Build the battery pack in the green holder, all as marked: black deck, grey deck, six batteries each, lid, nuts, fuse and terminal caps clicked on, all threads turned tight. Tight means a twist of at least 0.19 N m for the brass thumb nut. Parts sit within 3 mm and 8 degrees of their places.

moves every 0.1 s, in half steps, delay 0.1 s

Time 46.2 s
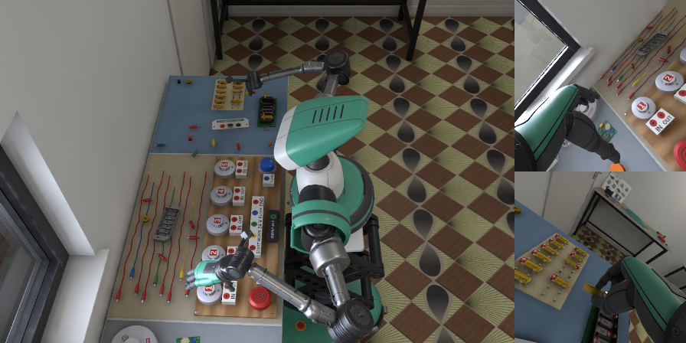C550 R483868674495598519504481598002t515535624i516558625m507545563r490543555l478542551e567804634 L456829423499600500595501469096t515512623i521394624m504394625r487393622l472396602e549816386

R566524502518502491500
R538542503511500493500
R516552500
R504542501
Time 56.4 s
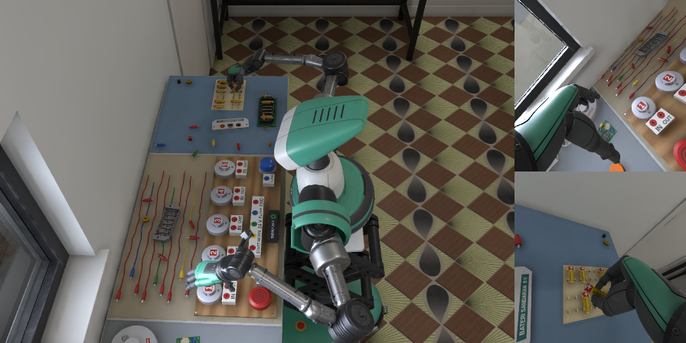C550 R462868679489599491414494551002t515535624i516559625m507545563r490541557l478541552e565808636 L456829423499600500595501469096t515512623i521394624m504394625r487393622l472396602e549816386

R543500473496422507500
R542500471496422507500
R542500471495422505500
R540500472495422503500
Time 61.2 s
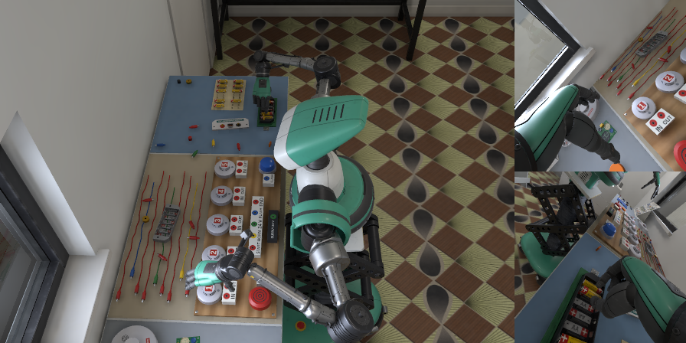C550 R497878656502599486495486401007t515531624i515563625m506544573r490540563l478540558e556815640 L456829423499600500595501469096t515512623i521394624m504394625r487393622l472396602e549816386

R512502499i500495500
R512504499t500503501i501495500
R508506498i501495500
R504508499t500504500i501495500
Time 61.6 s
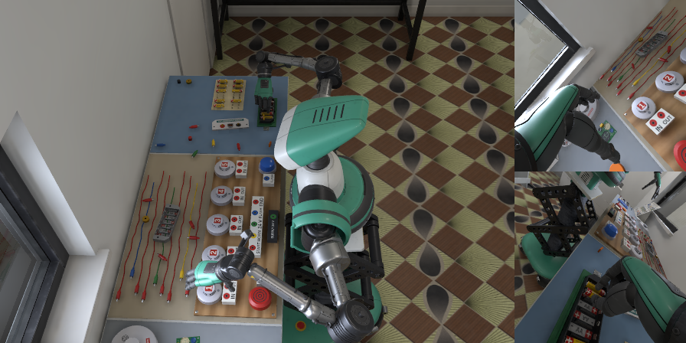C550 R499879656502599486495486401001t515534624i516558626m506543574r490540566l479540559e558815639 L456829423499600500595501469096t515512623i521394624m504394625r487393622l472396602e549816386

R500512500t500506500i500495500
R500518500t500506500
R500518500t500505500i500499500
R498518500t501504498i501495498
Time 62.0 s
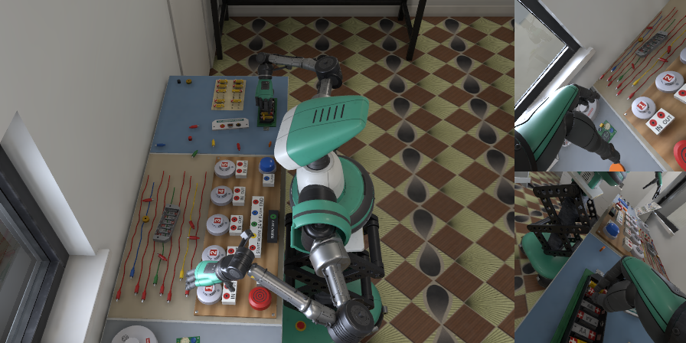C550 R499881656502599485495486401000t515539625i516553626m506543574r490540566l479540559e558815639 L456829423499600500595501469096t515512623i521394624m504394625r487393622l472396602e549816386

R497516503t501506497i502491497m500500498r500500498l500500499
R497516503m500500497r500500497l500500498
Ri501492497m500500497
Rm500500497r500500497l501500498
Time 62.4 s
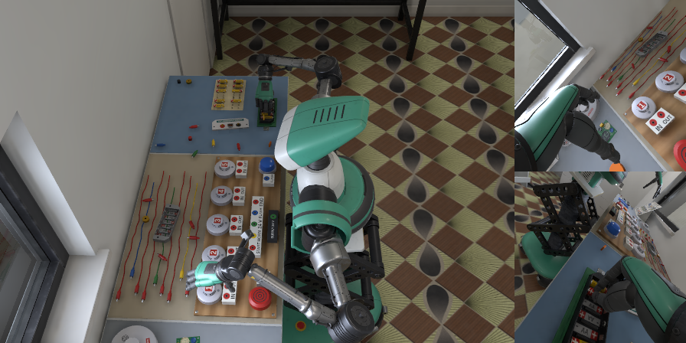C550 R499882656502599485495485401000t515539624i517552626m506543572r490540564l478540558e557815639 L456829423499600500595501469096t515512623i521394624m504394625r487393622l472396602e549816386

Rm500500497r500501498l501500498
hold
hold
R499500502t500503499i501496499
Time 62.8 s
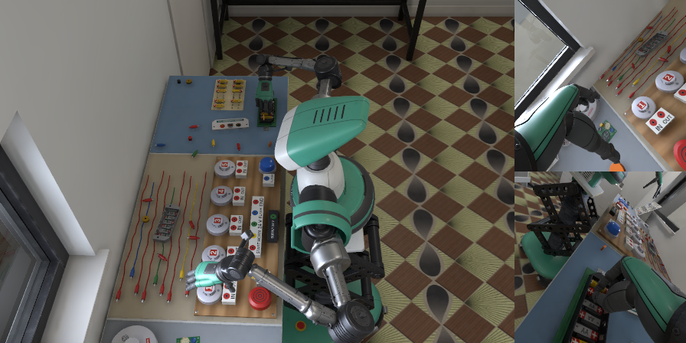C550 R499883656502599485495485401000t515539624i517552625m506543569r491541561l479540556e557815639 L456829423499600500595501469096t515512623i521394624m504394625r487393622l472396602e549816386

R499482502500502502500t500499500i500499500m500500501r500499500l500500501
R497454503500504502500i500501500
R495432505500510500500t500495500i499507500m500500503r500500502l500500502
R488434517501532498500t500490500i498512500m500500503r500500502
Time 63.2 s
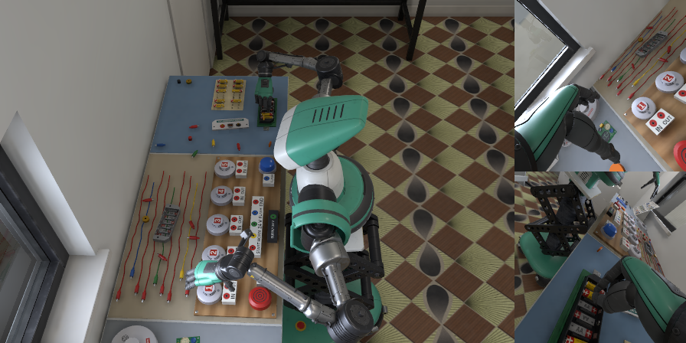C550 R498876657501599486493486401000t515538624i517552626m506543569r491540562l479540557e558815639 L456829423499600500595501469096t515512623i521394624m504394625r487393622l472396602e549816386

R479452532501558498500t500492500m500500503l500500502
R475474541501570498500i499507500m500500502r499500502
R473490542503574497500t500498500m500500502
R473498542503574495500r500500502l500499501
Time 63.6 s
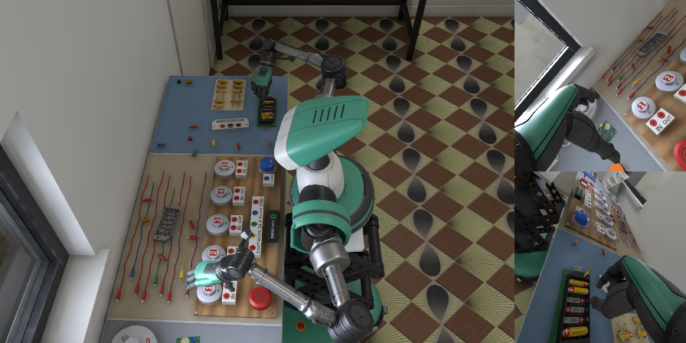C550 R494868663498599488454488412008t515530624i515563625m506543573r490540564l479540559e562813638 L456829423499600500595501469096t515512623i521394624m504394625r487393622l472396602e549816386

R473500540501574496500
R473500542501574498500
R471500542503574497500
R471500540501574498500
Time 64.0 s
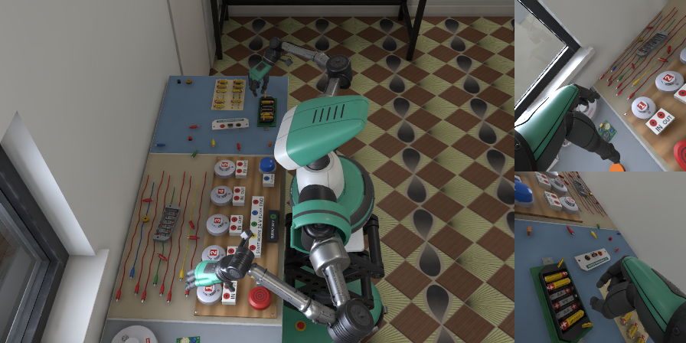C550 R488868672496599491415491447009t515529624i515564625m506543574r490540566l479539559e567811636 L456829423499600500595501469096t515512623i521394624m504394625r487393622l472396602e549816386

R471500540501574498500
R471500542501576496500
R471500540499574496500
R471500540500574498500
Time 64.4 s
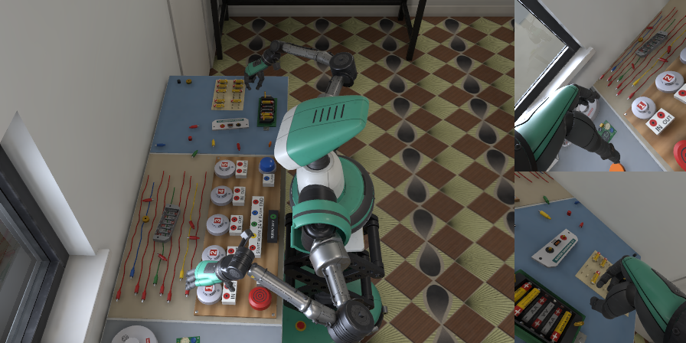C550 R482868680495600494400495499009t515529624i515564625m506543574r490540566l479539559e570807634 L456829423499600500595501469096t515512623i521394624m504394625r487393622l472396602e549816386

R471500542501574498500
R471502542500574498500
R468506539500574498500
R470512538500572498500e418424493
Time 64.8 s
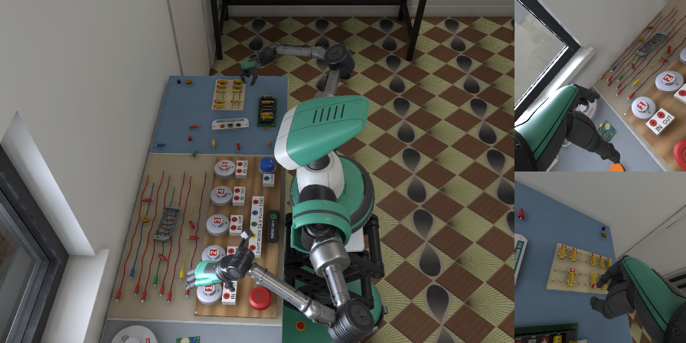C550 R476868689494600495413497550009t515529624i515564625m506543574r490540566l479539559e566797633 L456829423499600500595501469096t515512623i521394624m504394625r487393622l472396602e549816386

R469518534498568500500e410440495
R470524536498568500500e405462498
R468532539498572500500e402484503
R471536542498574500500e405508508
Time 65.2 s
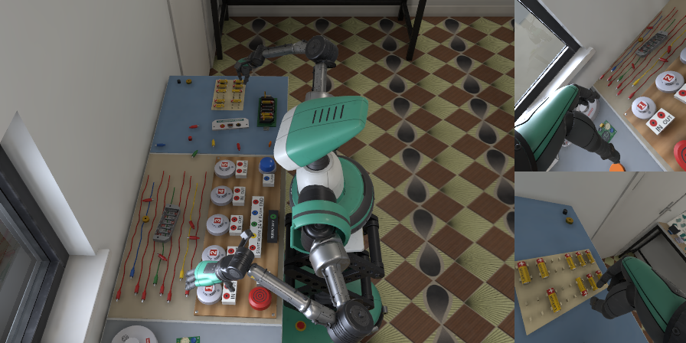C550 R470872697493600497449499586009t515529624i515564625m506543574r490540566l479539559e549785632 L456829423499600500595501470096t515512623i521394624m504394625r487393622l472396602e549816386

R471538542498574500500e415532514
R476532537498566500500
R482526529499552502500
R492516516500532502500
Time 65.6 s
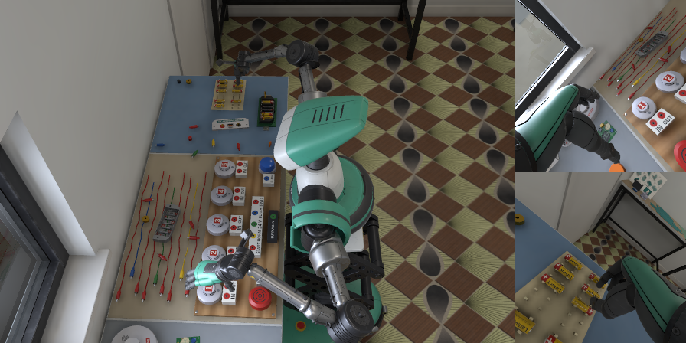C550 R464879705492600499495501600009t515529624i515564625m506543574r490540566l479539559e531790635 L456829423499600500595501470096t515512623i521394624m504394625r487393622l472396602e549816386

R499506506
hold
R500498500500500500500
hold
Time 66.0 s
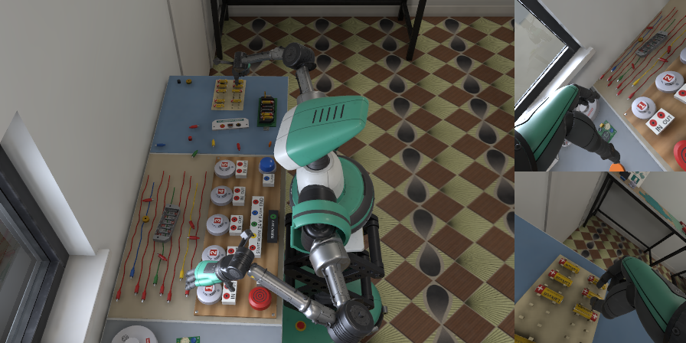C550 R463880707492600500505500600009t515529624i515564625m506543574r490540566l479539559e528794636 L456829423499600500595501469096t515512623i521394624m504394625r487393622l472396602e549816386

hold
R504516499
R506530501500502498500
R504534501
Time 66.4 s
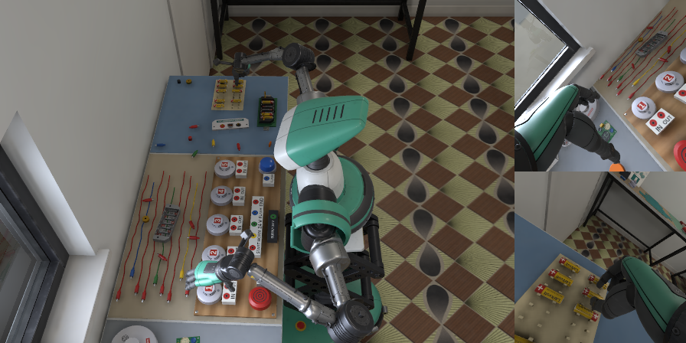C550 R464882707492600500505500600009t515529624i515564625m506543574r490540566l479539559e528795636 L456829423499600500595501469096t515512623i521394624m504394625r487393622l472396602e549816386

R502528501
R500516500
hold
hold
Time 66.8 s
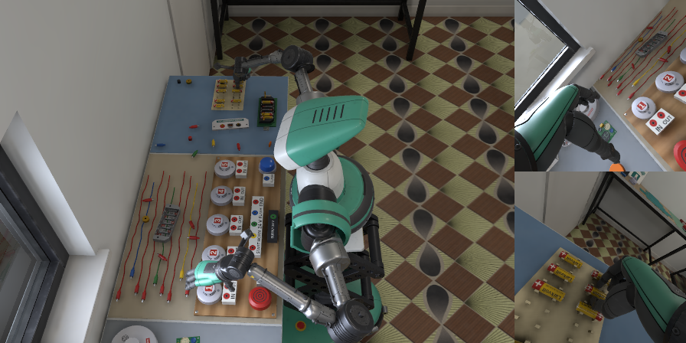C550 R464887707493600500506500600009t515529624i515564625m506543574r490540566l479539559e527798637 L456829423499600500595501469096t515512623i521394624m504394625r487393622l472396602e549816386

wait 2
Ri500501500
Rt500504500i501495500
hold
Rt500504500
Rt500504500i500495500
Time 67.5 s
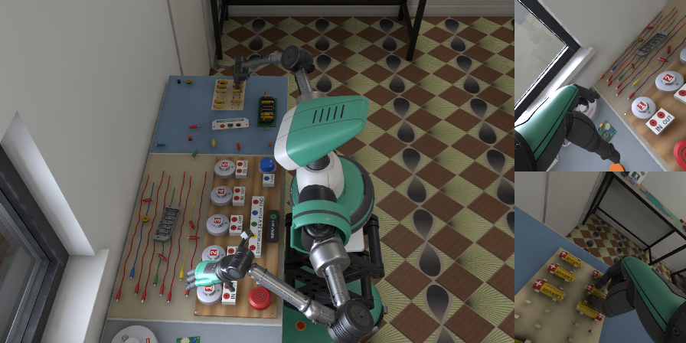C550 R464887707493600500506500600005t515532624i516560626m506543574r490540566l479539559e527798637 L456829423499600500595501469096t515512623i521394624m504394625r487393622l472396602e549816386

Rt500499500i500499500
Rt500505499i500494498m500500499
Rt501510497i502489496m500500497r500500497l501501498
Rt501514495i502487495
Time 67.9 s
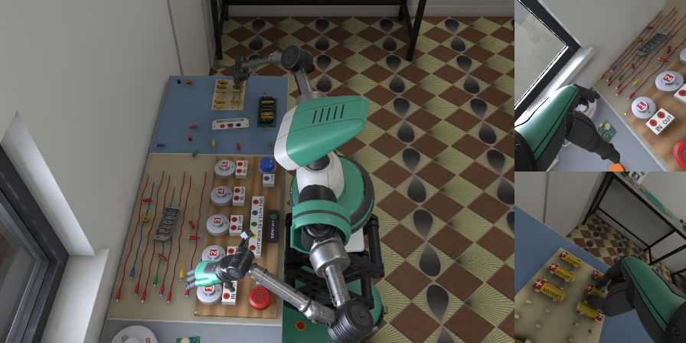C550 R464887707493600500506500600003t515533624i516558625m506544574r490540566l479539559e527798637 L456829423499600500595501469096t515512623i521394624m504394625r487393622l472396602e549816386

R500494500m500500497l501501497
R500480500t501514495i502487495m500500497r500500497
R506460492m500500497l500500498e510466489
R518444479500500502500m500500497r500500497l500500498e522442480
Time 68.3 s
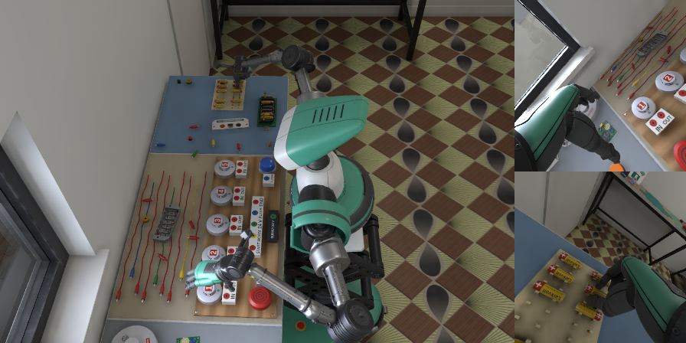C550 R464885707493600500506500600002t515534624i516558625m506544570r491540562l479540556e527797637 L456829423499600500595501469096t515512623i521394624m504394625r487393622l472396602e549816386

R537432458503498505500m500500497r500500497l500500498e537414466
R562430434504498507500e553392448
R583442418504500509500m500500497r499501497l500501498e569394436
R595464409504502509500e596426444
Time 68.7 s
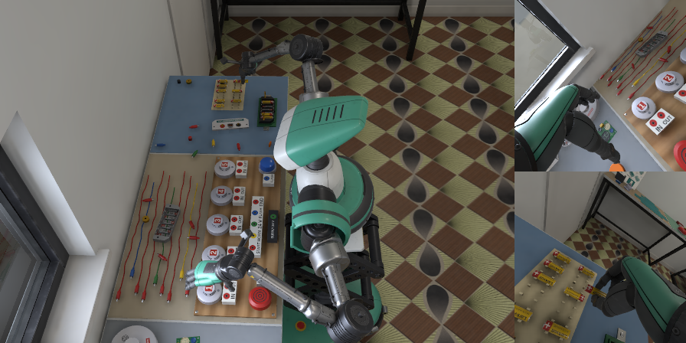C550 R473871697488599503505498600002t515534624i516558625m507544567r491540559l479540554e534780630 L456828423499600500595501470096t515512623i521394624m504394625r487393622l472396602e549816386

R597488407502502510500m500500497l500501498e624466458
R593498410502500510500e640500466
R580510421502500508500m500501498r500501499l500501498e629522473
R559520436501500506500e588522481
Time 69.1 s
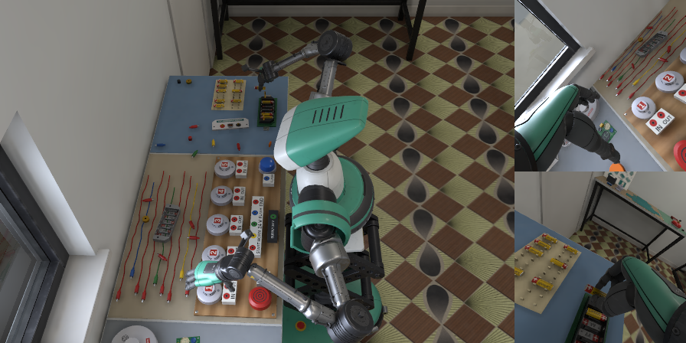C550 R493868678480598506507495600002t515534624i516558625m507544564r490541557l478541552e558771620 L456829423499600500595501469096t515512623i521394624m504394625r487393622l472396602e549816386

R535536459501500504500
R516550482t502514496r500502499
R505548495
R500524500
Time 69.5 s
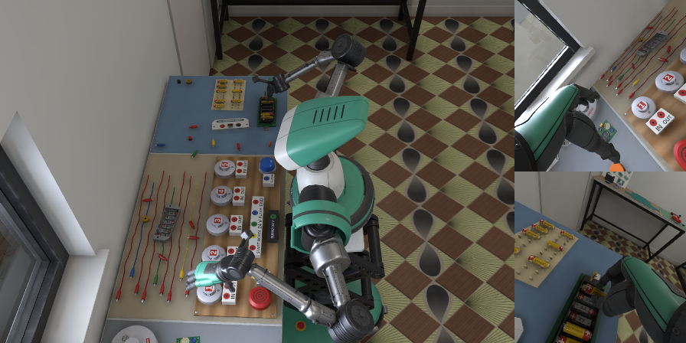C550 R499876671477597507507495600002t515534624i516558625m507545563r490543556l478542551e570776619 L456829423499600500595501469096t515512623i521394624m504394625r487393622l472396602e549816386

hold
R500498500
hold
R498506499
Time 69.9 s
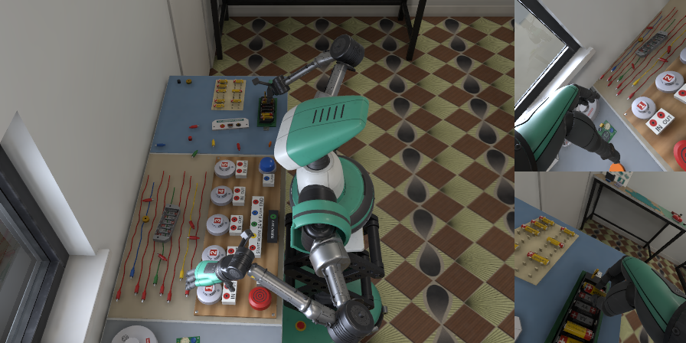C550 R499878671477597506507495600002t515534624i516558625m507545563r490543556l478542551e569777620 L456829423499600500595501469096t515512623i521394624m504394625r487393622l472396602e549816386

R496514499500502500500
R494520499
R496520499
R498514499
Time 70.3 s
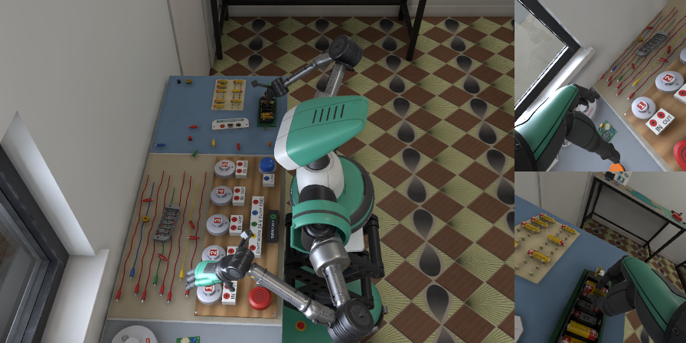C550 R498881671477597507508495600002t515534624i516558625m507545563r490543556l478542551e569779622 L456829423499600500595501469096t515512623i521394624m504394625r487393622l472396602e549816386

R500506500
hold
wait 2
R500502500t501507498i501493498
R498502500t499500500i500499500
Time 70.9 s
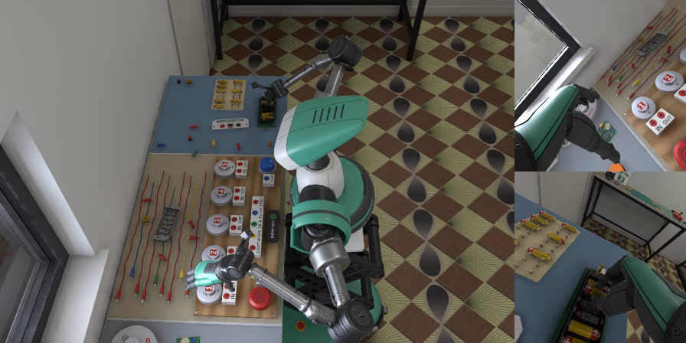C550 R498882671477597507508495600002t515534624i516558625m507545563r490543556l478542551e568780624 L456829423499600500595501469096t515512623i521394624m504394625r487393622l472396602e549816386

Rt500499500i500501500
R500496500t500498500i500501500
R500490500i500502500
R500484500497500497500
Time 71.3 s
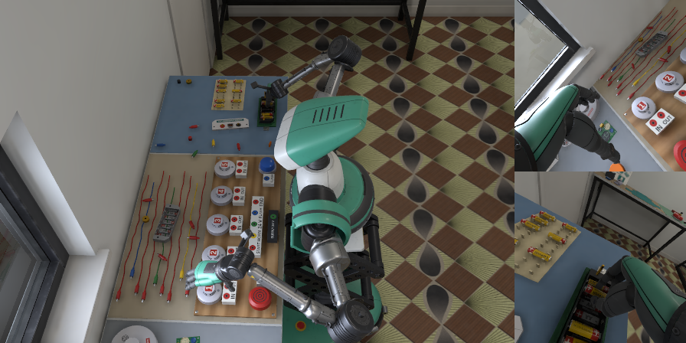C550 R498882671477597507508495600006t515532624i516559625m507545563r490543556l478542551e568781624 L456829423499600500595501469096t515512623i521394624m504394625r487393622l472396602e549816386

R497482503492500475500i499502500m500500502r500499502l500499501
R493484506487498456500t500499500i499502500m500501504r500496504l501498505
R493492504487496464500m500500505r500499505l500499504
R496498501494498485500i500501500m500497506r500499503l501498504
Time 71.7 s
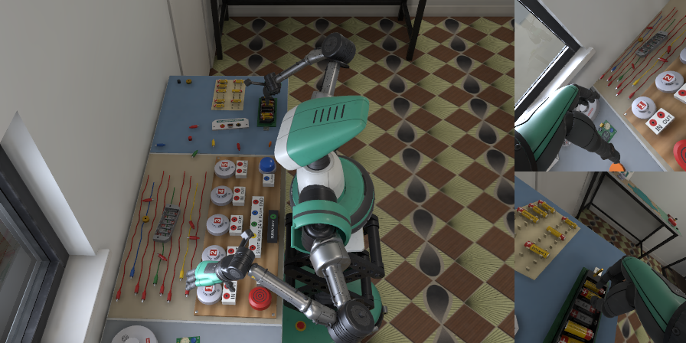C550 R498879671497600501506500600007t515531624i515562625m507545566r490541558l478540553e562777624 L456829423499600500595501470096t515512623i521394624m504394625r487393622l472396602e549816386

Ri500501500m500498506r500501505l500499504
R502498500500500500500l501499504
Rm499501503
Rm499500502r500500502
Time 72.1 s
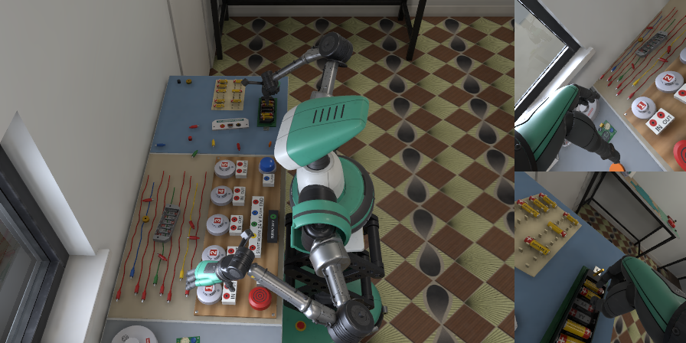C550 R498879671500600499506501600007t515531624i515563626m507543572r490541564l479539558e560777625 L456828423499600500595501469096t515512623i521394624m504394625r487393622l472396602e549816386

Rm500500502l500500501
hold
R498500500t500504500i500495500r500499501
R490500500
R486504501t500504500i500494500
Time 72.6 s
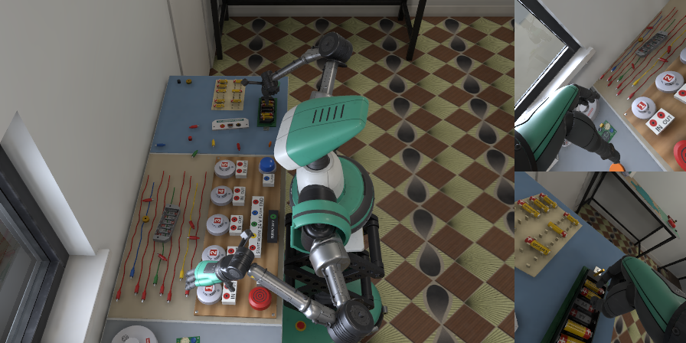C550 R498879671500600499506501600007t515531624i515562626m507543574r490541565l478539559e560777625 L456829423499600500595501469096t515512623i521394624m504394625r487393622l472396602e549816386

R488508501t500504500i501494500
R492512502t500504500i501494500
R498514500t500504500i501494499
R500514500t500504500
